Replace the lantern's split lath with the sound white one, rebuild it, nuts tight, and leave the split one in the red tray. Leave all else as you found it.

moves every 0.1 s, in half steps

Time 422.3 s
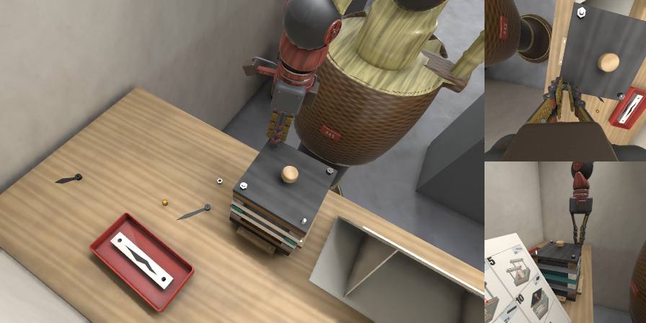C556 R526621355500600500460500408011e572467396

R503500504500622500500
R503500504500624500500
R503500504500624500500
R503500504500622500500
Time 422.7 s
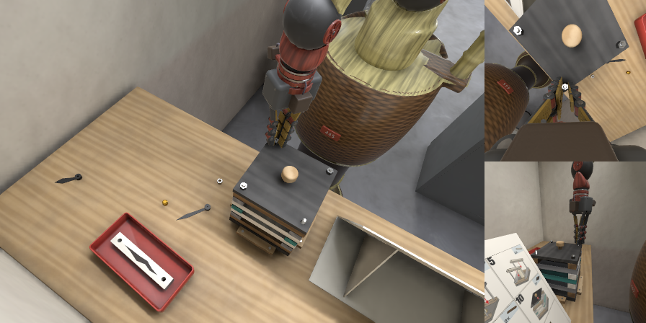C556 R526621355500600500404500471011e572467396

R502500502500622500500
R502500502500624500500
R502500502500624500500
R502500502500622500500
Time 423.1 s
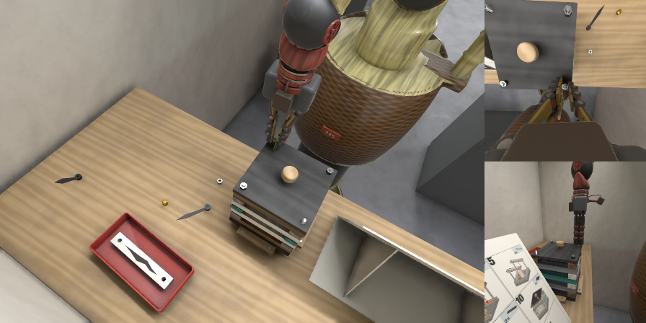C556 R526621355500600500416500555011e571467396

R502500502500622500500
R502500502500622502500
R502500502500624502500
R502498502498624500500
